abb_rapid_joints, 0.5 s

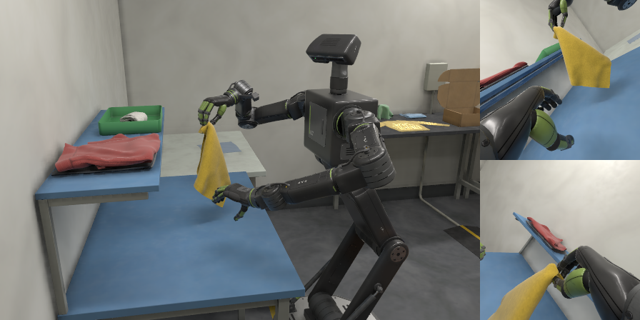R joints 64 43 -42 127 45 -69 39, 503 -84 1208, 49 29 -83, 71 42 56, 3, tips 17 41 123, 21 60 125, 4 58 125, -13 54 122, -28 56 109. L joints 80 72 -106 107 8 15 64, 483 195 987, 34 -46 -82, -48 66 -58, 67, tips 15 -6 124, 21 -88 125, 4 -88 125, -12 -89 122, -27 -89 109. Torso joints 478. Base. Camera 719 1440 1574, -20 -93 -31, -98 22 -1
T_ROB_R: MoveAbsJ [64.1,43.0,-41.6,127.0,45.1,-69.1,39.2], vmax, fine, tool0;
T_ROB_R: g_MoveTo 3.3;
T_ROB_R: Set_thumb [16.9,40.9,122.6];
T_ROB_R: Set_index [20.8,60.5,125.5];
T_ROB_R: Set_middle [3.9,58.1,124.7];
T_ROB_R: Set_ring [-12.8,53.8,121.8];
T_ROB_R: Set_little [-27.7,56.0,109.4];
T_ROB_L: MoveAbsJ [79.9,71.5,-106.4,107.3,8.3,15.4,64.3], vmax, fine, tool0;
T_ROB_L: g_MoveTo 67.3;
T_ROB_L: Set_thumb [14.9,-5.7,124.3];
T_ROB_L: Set_index [21.1,-87.8,125.5];
T_ROB_L: Set_middle [4.1,-88.2,125.2];
T_ROB_L: Set_ring [-12.5,-89.1,121.8];
T_ROB_L: Set_little [-26.7,-89.0,109.2];
Set_torso [477.7];
Set_base [0.0,0.0,0.0];

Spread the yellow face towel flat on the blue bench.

T_ROB_R: MoveAbsJ [63.8,48.6,-40.6,121.8,63.4,-57.3,22.6], vmax, fine, tool0;
T_ROB_R: g_MoveTo 0.0;
T_ROB_R: Set_thumb [16.2,48.5,119.8];
T_ROB_R: Set_index [21.1,53.2,123.0];
T_ROB_R: Set_middle [4.0,55.9,123.8];
T_ROB_R: Set_little [-27.6,56.0,109.4];
T_ROB_L: MoveAbsJ [75.9,70.7,-102.6,108.6,15.6,12.7,66.6], vmax, fine, tool0;
T_ROB_L: g_MoveTo 65.3;
T_ROB_L: Set_thumb [14.9,-6.7,124.3];
T_ROB_L: Set_index [21.1,-86.8,125.5];
T_ROB_L: Set_middle [4.0,-87.9,125.2];
T_ROB_L: Set_ring [-12.4,-87.5,121.8];
T_ROB_L: Set_little [-27.7,-90.0,109.2];
